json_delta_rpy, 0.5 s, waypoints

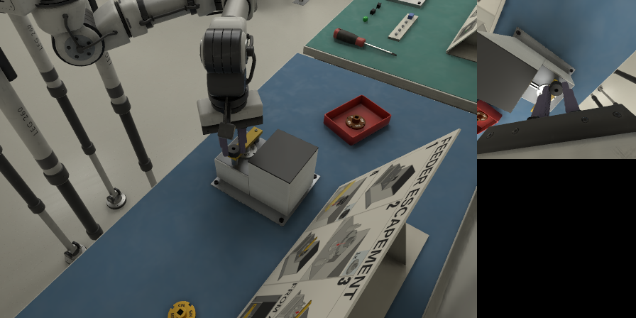R 659 -98 113, -1 1 -100, -82 -57 0, 23. Camera 895 -548 660, -30 59 -75, 92 39 -5

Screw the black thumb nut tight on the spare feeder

{"arm": {"position": {"x": 0.0, "y": -1.2, "z": 0.6}, "rotation": {"roll": -0.4, "pitch": 0.3, "yaw": 6.4}, "grip": 0.35}}
